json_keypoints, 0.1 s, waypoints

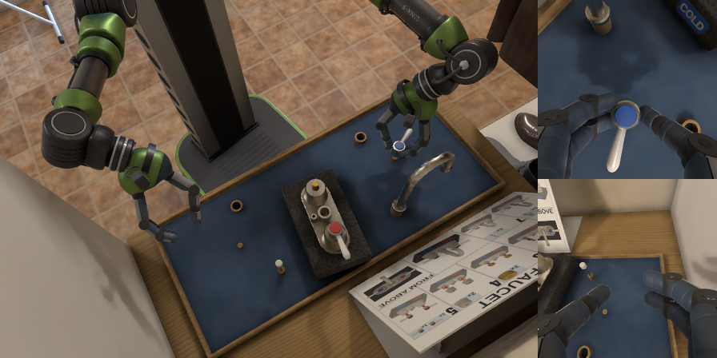R 488 -345 210, 76 -8 -64, -10 -99 0, 33, tips 0 -25 146, 12 24 147, -12 24 146. L 592 115 65, 17 -37 -91, -91 -42 0, 19, tips 0 18 145, 12 -17 146, -12 -18 146. Base. Camera 833 -324 914, -40 19 -90, 63 76 -12
{"right": {"points": [396.6, -335.8, 287.0, 490.7, -318.9, 209.8, 485.3, -371.2, 209.8], "thumb": [0.0, -25.5, 145.6], "index": [11.5, 24.1, 146.7], "middle": [-11.5, 24.4, 146.5]}, "left": {"points": [571.3, 159.1, 174.8, 574.0, 106.7, 65.1, 609.5, 123.1, 65.1], "thumb": [0.0, 18.5, 144.5], "index": [11.5, -17.2, 145.7], "middle": [-11.5, -18.2, 146.3]}, "base": [0.0, 0.0, 0.000]}

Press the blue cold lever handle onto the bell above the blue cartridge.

{"right": {"points": [397.2, -335.5, 286.7, 491.3, -318.7, 209.5, 485.9, -370.8, 209.4], "thumb": [0.0, -25.4, 145.6], "index": [11.5, 24.7, 146.5], "middle": [-11.5, 24.3, 146.5]}, "left": {"points": [570.9, 159.0, 175.8, 580.4, 109.6, 66.2, 602.5, 120.1, 66.1], "thumb": [0.0, 7.5, 140.5], "index": [11.5, -9.8, 143.2], "middle": [-11.5, -7.3, 142.3]}, "base": [-0.1, 0.5, 0.001]}
